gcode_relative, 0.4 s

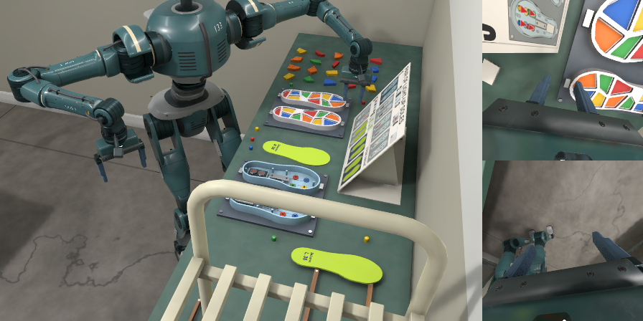R 307 -383 972, -1 0 -100, -2 -100 0, 110. L 318 520 905, 0 -1 -100, -75 -66 1, 46. Base. Camera 1347 -596 1850, -65 39 -65, 53 85 -2

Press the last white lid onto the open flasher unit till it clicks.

T2 G91 G1 X56.5 Y77.4 Z-2.1 A0.3 B0.1 C-12.7 S46.0
